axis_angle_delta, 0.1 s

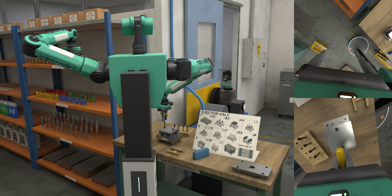R 471 -124 182, 0 0 -100, -75 67 0, 15. L 301 505 642, 0 0 -100, 0 -100 0, 110. Base. Camera -1424 -196 773, 97 11 -22, 10 -99 -4

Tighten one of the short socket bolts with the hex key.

right position: 0.0 0.0 -0.4; rotation: -0.03 -0.22 -0.98 2.1; gripper: 0.0
left position: 0.0 0.0 0.0
base: 0.0 0.0 0.0
